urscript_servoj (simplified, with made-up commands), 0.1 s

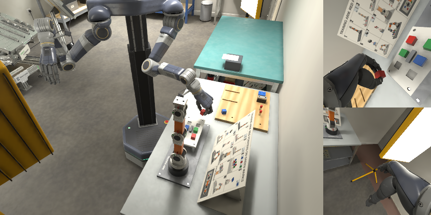R joints 83 60 -29 112 69 -115 -2, 348 -438 399, 0 0 -100, 100 0 0, 96, tips 15 -12 123, 21 106 124, 4 106 125, -13 107 122, -28 104 102. L joints -48 45 74 89 -60 -71 3, 504 288 144, -23 15 -96, -79 -61 9, 17, tips 15 -29 125, 24 -61 126, 6 -62 125, -10 -42 56, -22 -41 51. Torso joints 643. Base. Camera 1328 -74 972, -73 11 -67, 18 98 -3
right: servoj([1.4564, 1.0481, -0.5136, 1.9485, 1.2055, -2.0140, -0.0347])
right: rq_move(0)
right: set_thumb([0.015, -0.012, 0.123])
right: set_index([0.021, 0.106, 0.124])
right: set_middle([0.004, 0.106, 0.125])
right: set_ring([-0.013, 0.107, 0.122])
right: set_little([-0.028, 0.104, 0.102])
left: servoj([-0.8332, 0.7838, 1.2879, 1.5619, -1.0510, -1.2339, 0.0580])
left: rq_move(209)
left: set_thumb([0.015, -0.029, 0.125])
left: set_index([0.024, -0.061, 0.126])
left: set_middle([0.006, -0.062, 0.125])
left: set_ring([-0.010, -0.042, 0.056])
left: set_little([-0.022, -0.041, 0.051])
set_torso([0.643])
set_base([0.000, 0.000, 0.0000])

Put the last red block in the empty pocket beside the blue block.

left: servoj([-0.8794, 0.8307, 1.2806, 1.4596, -1.1978, -1.2830, 0.3453])
left: rq_move(248)
left: set_thumb([0.016, -0.042, 0.121])
left: set_index([0.023, -0.053, 0.123])
left: set_middle([0.006, -0.058, 0.123])
left: set_little([-0.021, -0.041, 0.051])
set_base([0.000, 0.000, -0.0003])
